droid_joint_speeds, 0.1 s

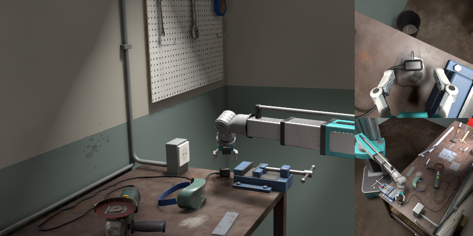R joints -33 116 112 -25 -70 54, 744 351 78, 50 -16 -85, -29 -96 1, 60. Torso joints 544. Camera -863 996 618, 94 -27 -21, -28 -96 -4

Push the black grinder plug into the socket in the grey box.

[-0.03, -0.008, -0.008, -0.02, 0.07, 0.07, 0.23, -0.010]
